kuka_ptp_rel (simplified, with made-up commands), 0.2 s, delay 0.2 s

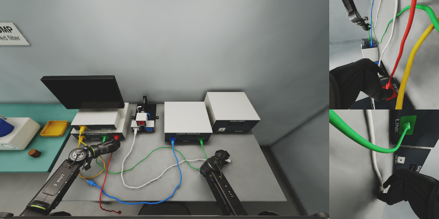R joints -14 12 -13 92 -54 -64 28, 369 -344 861, -12 -76 -64, 99 -15 0, 3, tips 12 29 104, 13 51 106, 5 38 53, -9 36 47, -18 35 43. L joints -11 36 -7 88 -83 38 39, 453 290 901, 77 1 -64, -2 100 -1, 20, tips 13 -17 104, 13 -62 105, 5 -36 62, -8 -34 56, -18 -33 50. Torso joints 923. Base. Head 0 50. Camera 129 1 1589, 64 0 -76, 0 -100 0

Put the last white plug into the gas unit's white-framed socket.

R: PTP_REL {A1 -1.32, A2 3.69, A3 -0.43, A4 4.23, A5 5.74, A6 1.60, A7 -6.87}
R: GRIP(0.0)
R: SET_thumb({thumb_x -0.5, thumb_y -7.2, thumb_z 3.6})
R: SET_index({index_x -1.2, index_y 7.8, index_z 4.0})
L: PTP_REL {A1 -8.11, A2 4.18, A3 2.88, A4 10.12, A5 -5.40, A6 -3.96, A7 12.00}
L: GRIP(19.6)
